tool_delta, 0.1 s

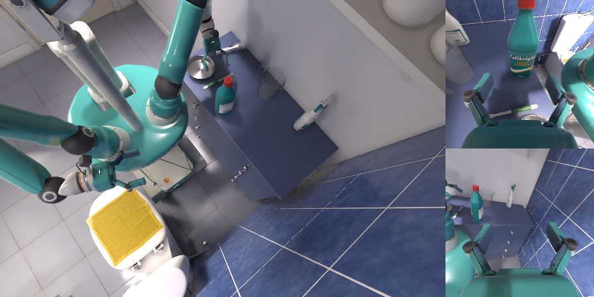R -190 658 127, 94 12 33, 35 -33 -87, 96. L 49 860 625, 31 41 -86, -94 1 -34, 96. Camera 1028, 8 96 27, 100 -8 0

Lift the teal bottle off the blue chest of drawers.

R500500500 L500506500496504501500
